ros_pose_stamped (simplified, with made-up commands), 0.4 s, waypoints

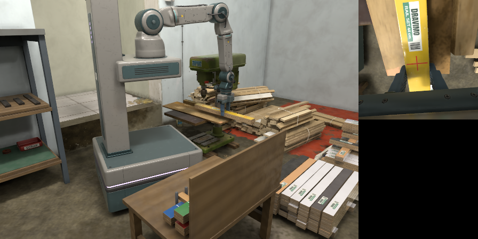R 524 16 340, 0 0 -100, 95 30 0, 40. Base. Camera -356 -1255 831, 39 86 -33, 91 -42 -1
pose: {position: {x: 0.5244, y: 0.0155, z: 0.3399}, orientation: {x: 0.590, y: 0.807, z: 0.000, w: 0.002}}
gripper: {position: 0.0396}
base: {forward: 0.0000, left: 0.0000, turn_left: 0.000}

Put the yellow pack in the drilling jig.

pose: {position: {x: 0.5301, y: 0.0300, z: 0.3358}, orientation: {x: 0.594, y: 0.804, z: 0.002, w: 0.001}}
gripper: {position: 0.0003}
base: {forward: -0.0001, left: 0.0000, turn_left: 0.001}
